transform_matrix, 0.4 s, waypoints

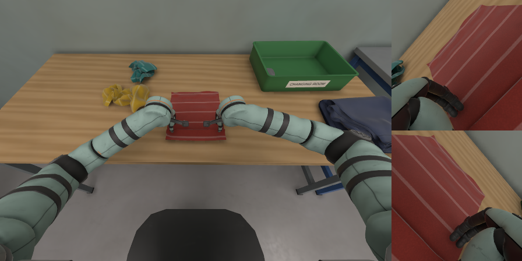R 505 -97 24, -10 0 -100, 100 1 -10, 30, tips 13 18 104, 18 61 105, 3 61 105. L 504 97 22, -10 0 -99, -99 -1 10, 30, tips 13 -18 104, 18 -61 105, 4 -61 105. Base. Head 0 48. Camera 148 0 533, 55 0 -84, 0 -100 0
right matrix: -0.011 0.995 -0.097 0.505 1.000 0.011 -0.005 -0.097 -0.004 -0.097 -0.995 0.024; gripper: 0.030; thumb: 0.013 0.018 0.104; index: 0.018 0.061 0.105; middle: 0.003 0.061 0.105
left matrix: 0.012 -0.995 -0.100 0.504 -1.000 -0.012 0.000 0.097 -0.002 0.100 -0.995 0.022; gripper: 0.030; thumb: 0.013 -0.018 0.104; index: 0.018 -0.061 0.105; middle: 0.004 -0.061 0.105
base: 0.000 0.000 0.000
head: -0.001 0.839

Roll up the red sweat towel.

right matrix: -0.011 0.996 -0.085 0.519 1.000 0.011 -0.005 -0.097 -0.004 -0.085 -0.996 0.024; gripper: 0.031; thumb: 0.013 0.017 0.104; index: 0.018 0.061 0.106
left matrix: 0.012 -0.996 -0.089 0.518 -1.000 -0.012 0.000 0.096 -0.001 0.089 -0.996 0.023; index: 0.018 -0.062 0.105
head: -0.002 0.839
